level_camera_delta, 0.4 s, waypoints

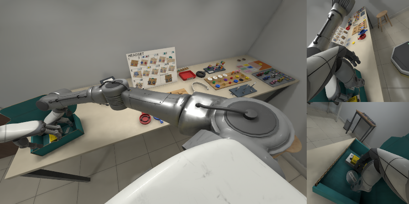R -546 585 277, -3 100 -2, -80 -3 -59, 49, tips 12 9 134, 26 75 135, 8 73 133, -11 46 60. L -456 456 160, 1 100 0, -74 0 -67, 51, tips 13 -17 134, 26 -84 135, 7 -84 136, -11 -43 71. Base. Camera 627, 0 76 65, 100 -1 0

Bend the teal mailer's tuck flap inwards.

R531425508501501499517t499499500i500515500m499516502r500497510 L502498498500500501501t500500500i500500500m500500500r500499500 B500500500
